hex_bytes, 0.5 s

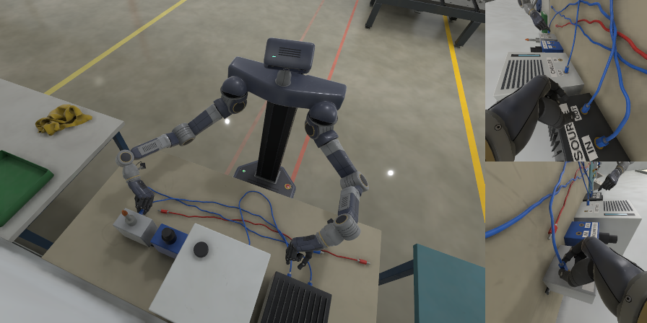R -401 1001 440, -22 70 -68, 95 0 -32, 2, tips 16 35 124, 19 60 126, 7 45 63, -10 43 56, -22 42 51. L 226 940 215, -26 72 -65, 93 0 -37, 16, tips 15 -25 124, 15 -69 126, 6 -43 74, -10 -40 66, -21 -39 60. Base. Camera 1058, 3 81 58, 100 -4 0

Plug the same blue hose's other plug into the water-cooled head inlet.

7CD81080C800800800FFF82386A7B28257A07B0800800800800800800800800800800800800800800800D66800800800800800800800800800800800800800800800800800800
